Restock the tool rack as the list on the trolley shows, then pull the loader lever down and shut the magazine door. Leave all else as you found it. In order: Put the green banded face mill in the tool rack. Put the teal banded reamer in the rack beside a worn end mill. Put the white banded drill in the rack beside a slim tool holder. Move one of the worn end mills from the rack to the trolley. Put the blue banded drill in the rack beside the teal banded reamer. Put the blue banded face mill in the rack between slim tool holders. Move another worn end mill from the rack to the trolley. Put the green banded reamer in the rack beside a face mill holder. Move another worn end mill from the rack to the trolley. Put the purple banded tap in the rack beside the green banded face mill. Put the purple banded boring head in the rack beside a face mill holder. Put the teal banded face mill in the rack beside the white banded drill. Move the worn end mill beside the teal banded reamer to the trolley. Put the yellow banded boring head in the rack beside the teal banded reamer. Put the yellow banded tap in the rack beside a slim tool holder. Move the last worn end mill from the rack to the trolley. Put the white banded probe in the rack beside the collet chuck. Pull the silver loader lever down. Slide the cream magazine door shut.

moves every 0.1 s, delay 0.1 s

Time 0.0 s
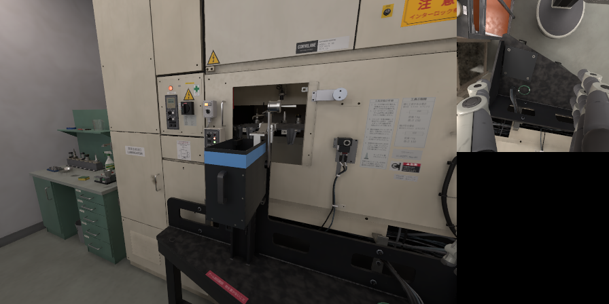C512 R642577325500600500402500521152t500408676i530590678m500590678r470590678e575543261 E512512

hold
E494501
E480503
E458505
E433508
E407512
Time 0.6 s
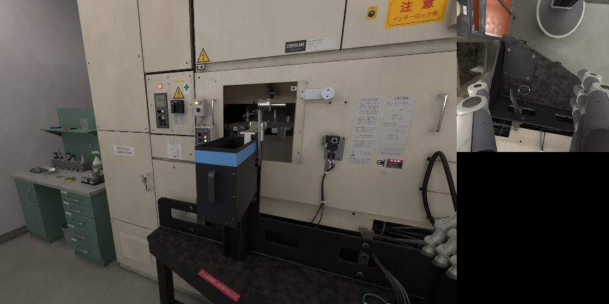C512 R634577335500600500401500513152t500408676i530590678m500590678r470590678e573543267 E508513

E384515
E364518
E348520
E335521
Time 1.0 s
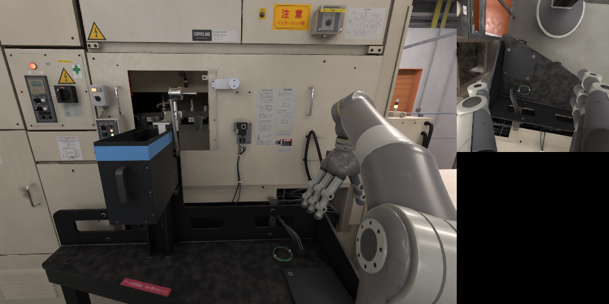C516 R572576384500600500405500468152t500408676i530590678m500590678r470590678e547542295 E481516

E327522
E323522
E324522
E330522
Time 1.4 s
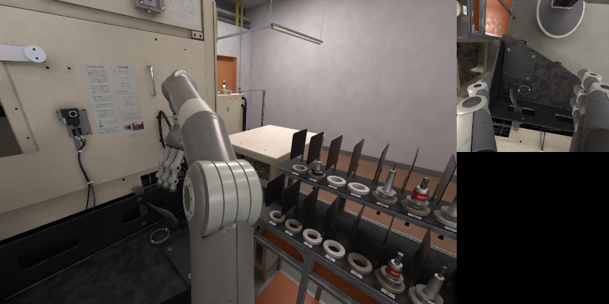C521 R448574392500600500452500412152t500408676i530590678m500590678r470590678e489540309 E439521

E341521
E355519
E373516
E394514
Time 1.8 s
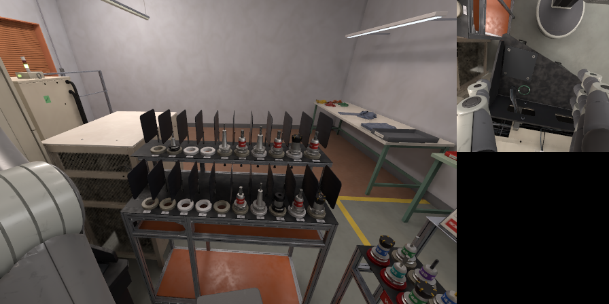C527 R353572317500600500521500402152t500408676i530590678m500590678r470590678e438538282 E398527

E419510
E445507
hold
hold
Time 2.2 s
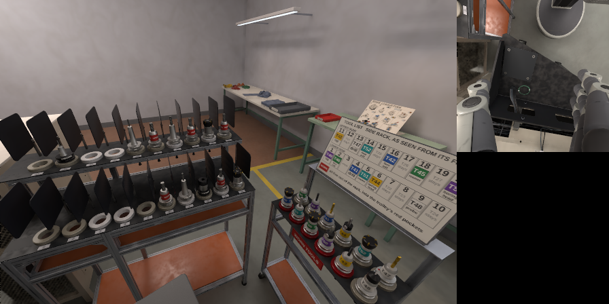C530 R329571252500600500558500418152t500408676i530590678m500590678r470590678e422536254 E375530

hold
hold
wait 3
E504501
E520505
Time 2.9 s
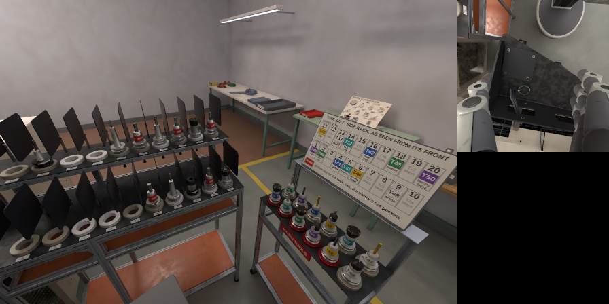C530 R328570245500600500562500421152t500408676i530590678m500590678r470590678e421536251 E372530

E546512
E578519
E607527
E632533
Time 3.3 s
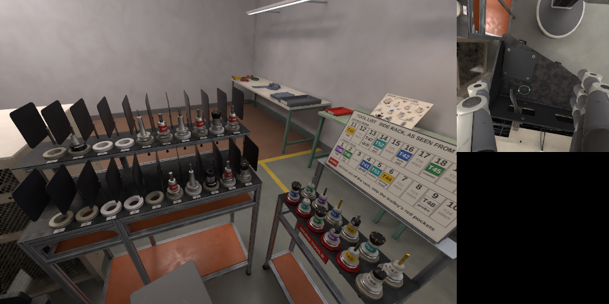C532 R333569273500600500548500412152t500408676i530590678m500590678r470590678e425535263 E381532

E649537
E658539
E658540
E649538
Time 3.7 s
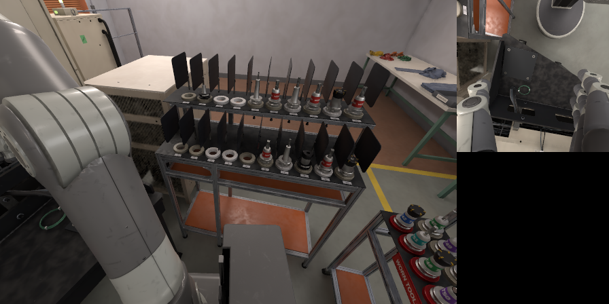C541 R389566362500600500489500401152t500408676i530590678m500590678r470590678e459532301 E416541

E632533
E608527
E577519
E544511
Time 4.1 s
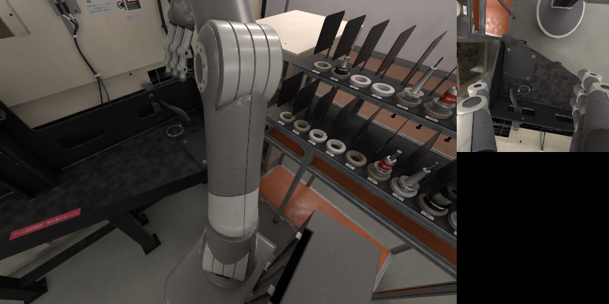C550 R484563403500600500434500425152t500408676i530590678m500590678r470590678e507529313 E451550

hold
hold
hold
hold
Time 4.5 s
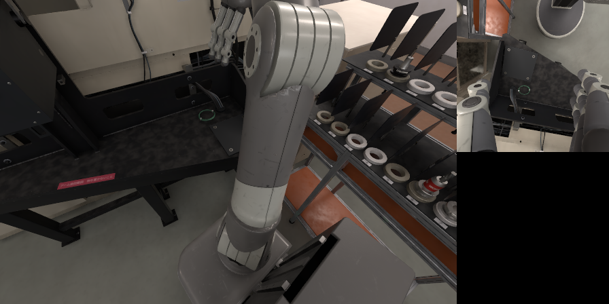C552 R510563404500600500424500436152t500408676i530590678m500590678r470590678e520528312 E460552

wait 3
B500500497
B499500493
B498500487
B497500482
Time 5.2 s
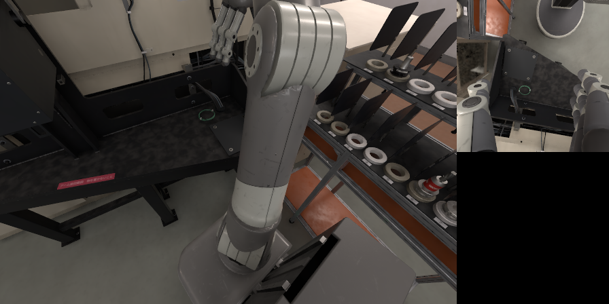C552 R511563404500600500423500436152t500408676i530590678m500590678r470590678e520528312 E460552

B497500478
R501500500 B496500474
B495500469
B495500464
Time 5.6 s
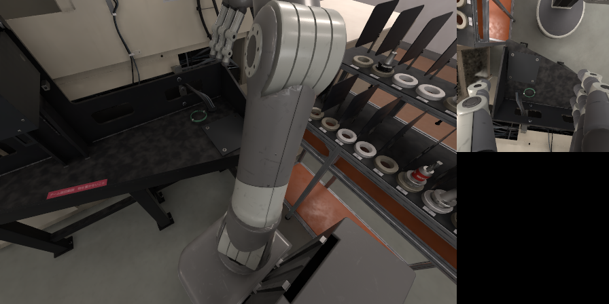C552 R511563404500600500423500436152t500408676i530590678m500590678r470590678e520528312 E460552

B494500459
B494500455
B493500451
B492500447
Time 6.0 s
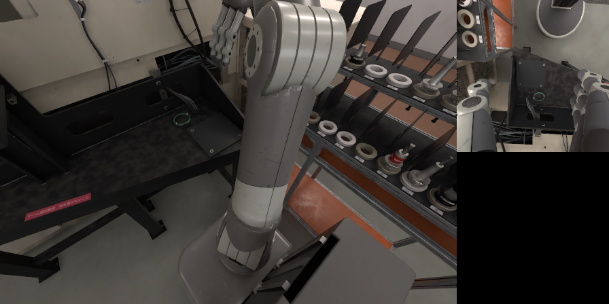C552 R511563404500600500423500436152t500408676i530590678m500590678r470590678e520528312 E460552

R501500500 B491500444
B491501440
B491501436
B491501433
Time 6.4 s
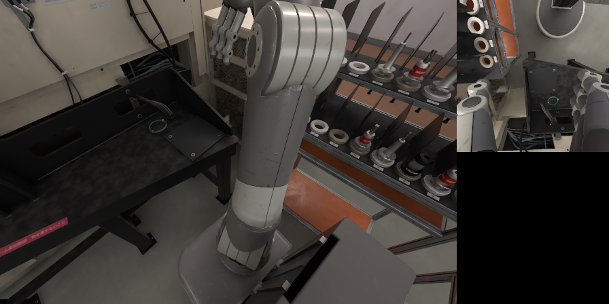C552 R511563404500600500423500436152t500408676i530590678m500590678r470590678e520528312 E460552

B490501431
B489501428
B489501426
B489501423
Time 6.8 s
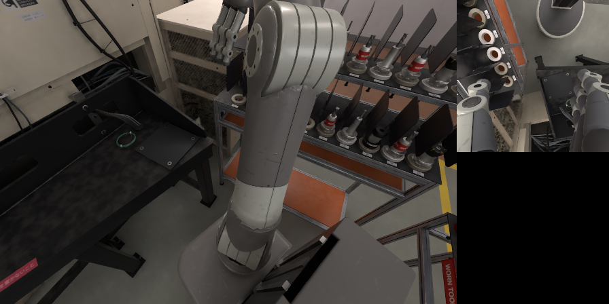C552 R511563404500600500423500436152t500408676i530590678m500590678r470590678e520528312 E460552

B488501421
B488501419
R501499499 B488501418
B488501416
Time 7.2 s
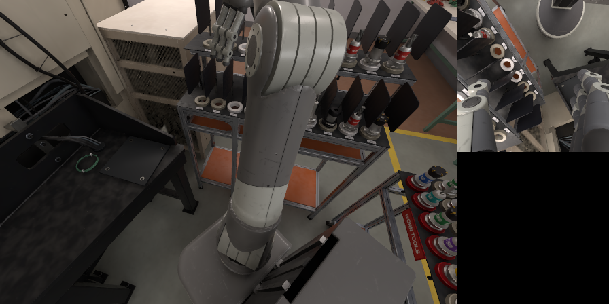C552 R511563404500600500423500436152t500408676i530590678m500590678r470590678e520528312 E460552

B488501416
B488501415
B487501414
B487501414
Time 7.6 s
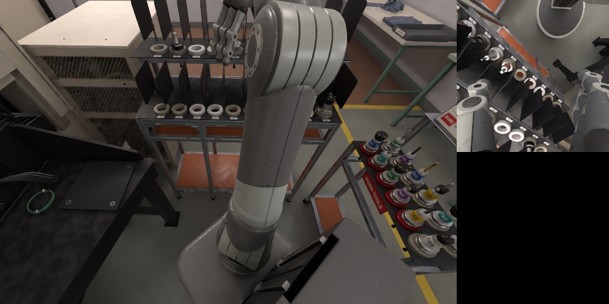C552 R511562404500600500423500436152t500408676i530590678m500590678r470590678e520528312 E460552

B487501415
B488501415
B488501415
B488501416
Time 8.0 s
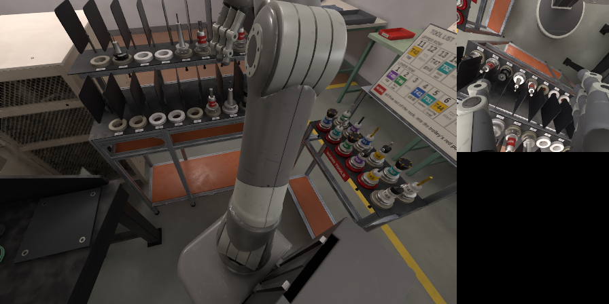C552 R511562404500600500423500436152t500408676i530590678m500590678r470590678e520528312 E460552

B488501418
B488501420
B488501421
B489501423
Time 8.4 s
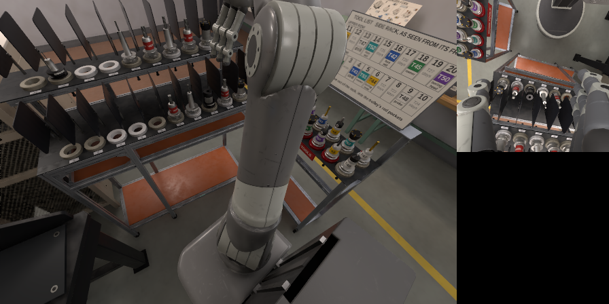C552 R511562404500600500423500436152t500408676i530590678m500590678r470590678e520528312 E460552

B489501425
B490501428
B490501431
B490501434
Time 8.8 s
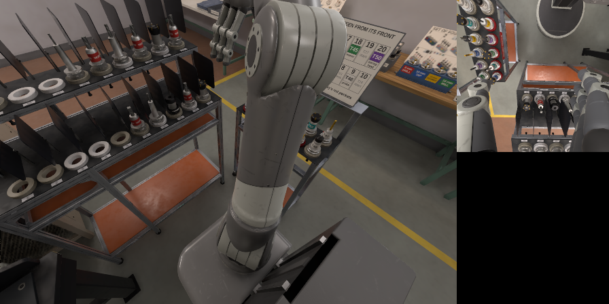C552 R511562404500600500423500436152t500408676i530590678m500590678r470590678e520528312 E460552

B491501438
B492501441
B492501444
R499500500 B492501448
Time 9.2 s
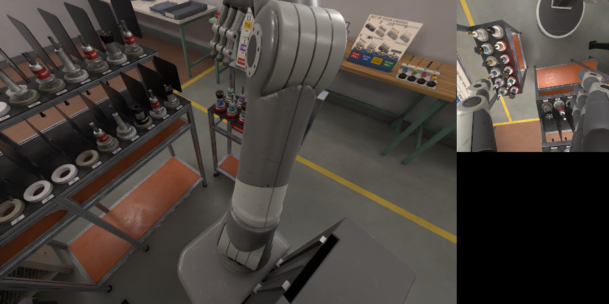C552 R511562404500600500423500436152t500408676i530590678m500590678r470590678e520528312 E460552

B493501452
B494501457
B494501461
B495501465
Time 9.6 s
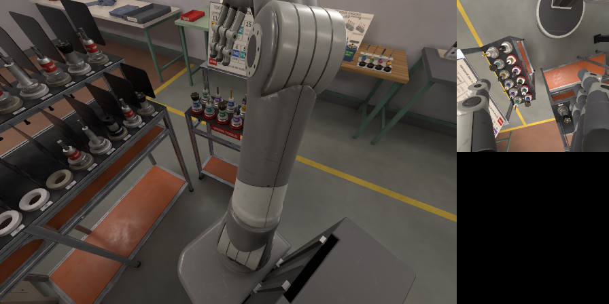C552 R511562404500600500423500436152t500408676i530590678m500590678r470590678e520528312 E460552

B496501469
R499500500 B496501474
B497501479
B498501483
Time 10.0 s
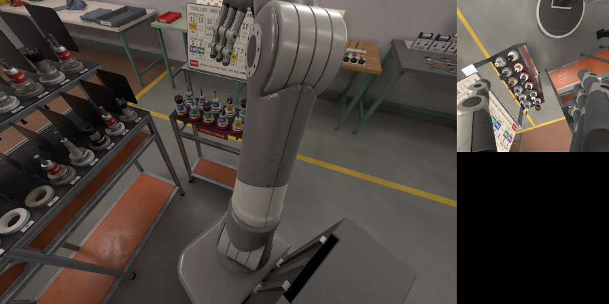C552 R511563404500600500423500436152t500408676i530590678m500590678r470590678e520528312 E460552

R498500500 B499501488
B499501493
hold
hold
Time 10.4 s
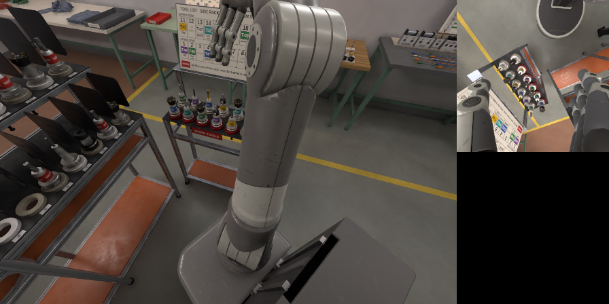C552 R511563404500600500423500436152t500408676i530590678m500590678r470590678e520528312 E460552

hold
B500500500
R500498500
R500494500e500494500
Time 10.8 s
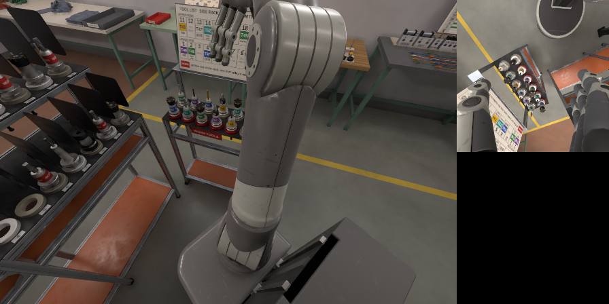C552 R511563404500600500423500436152t500408676i530590678m500590678r470590678e520528312 E460552

R500490500e500488499
R500485500e500483499
R500480500e500481500
R500476500e500480501
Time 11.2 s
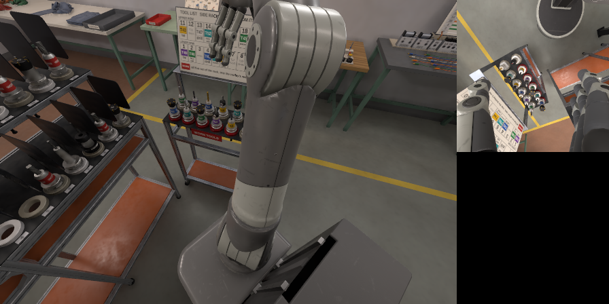C552 R511562404500600500423500436152t500408676i530590678m500590678r470590678e520528312 E460552

R500474500e501481502
R500476500e503481502
R500479500e502480501
R501480500e500480500
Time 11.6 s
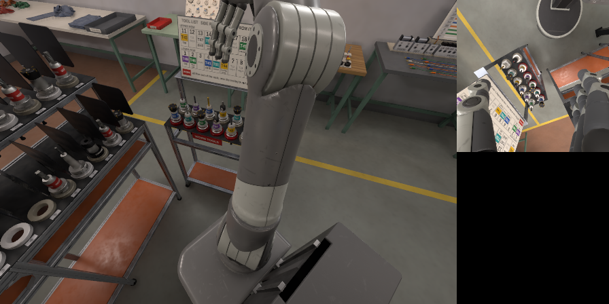C552 R511561404500600500423500436152t500408676i530590678m500590678r470590678e520529313 E460552

R500480500e498479499
R500480500e499479499
R500479500e501480500
R500480500e500480500
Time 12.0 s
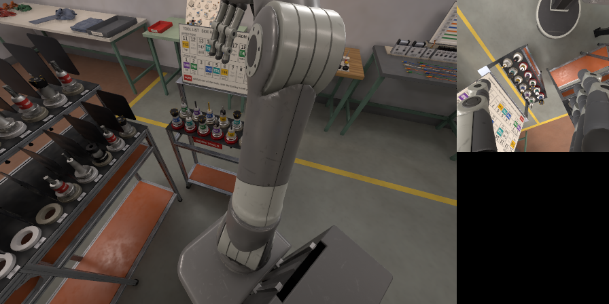C552 R511561404500600500423500436152t500408676i530590678m500590678r470590678e520529313 E460552

R500479500e500480500
R499480500e499479499
R500480500e499479499
R500479500e500479500
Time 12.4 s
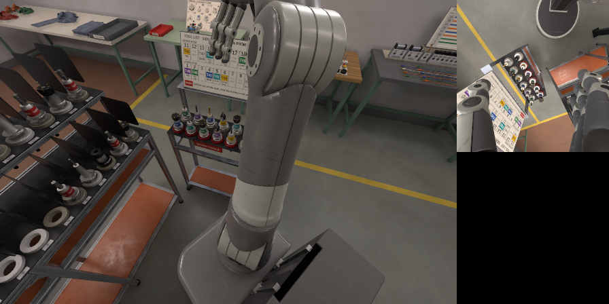C552 R511561404500600500423500436152t500408676i530590678m500590678r470590678e520529313 E460552

R500479500e500479500
R500479500e501479500
R500479500e501479500
R500479500e500479499
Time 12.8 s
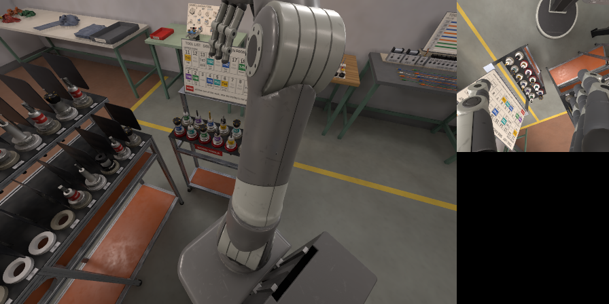C552 R511561404500600500423500436152t500408676i530590678m500590678r470590678e520529313 E460552

R500479500e499479499
R500479499e499479499
R500480499e499479499
R500484500e499479498
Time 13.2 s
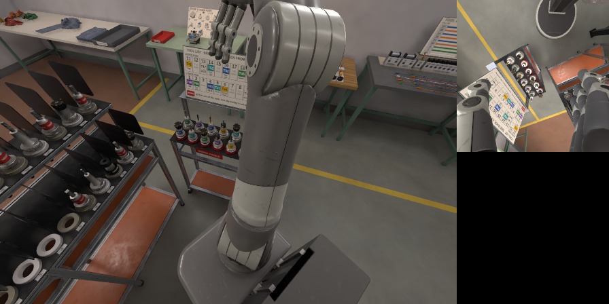C552 R511561404500600500423500436152t500408676i530590678m500590678r470590678e520529312 E460552

R500489500e499481498
R500493500e500489498
hold
hold
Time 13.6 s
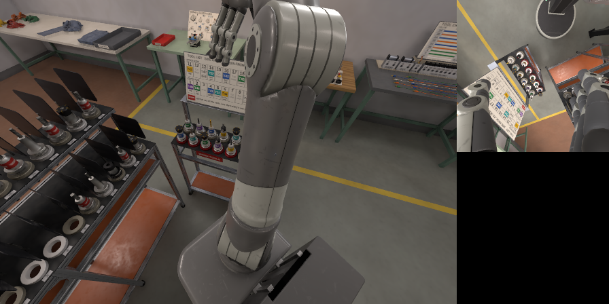C552 R511563404500600500423500436152t500408676i530590678m500590678r470590678e520528312 E460552

hold
B504500505
B512500515
B523501526
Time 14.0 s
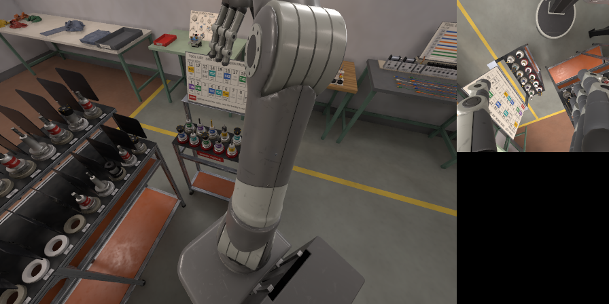C552 R511562404500600500423500436152t500408676i530590678m500590678r470590678e520528312 E460552

B533501537
R496501502 B542501545
R497500501 B549502555
B554503565
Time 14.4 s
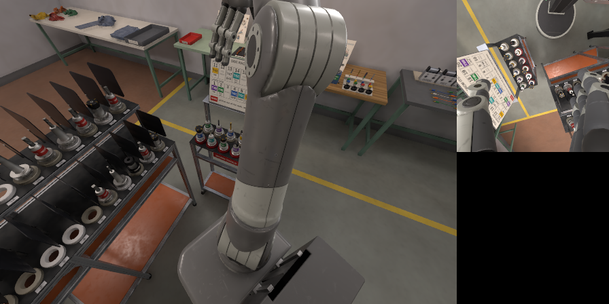C552 R511562404500600500423500436152t500408676i530590678m500590678r470590678e522528309 E460552

B559504570
B562504573
B563504575
B562504575
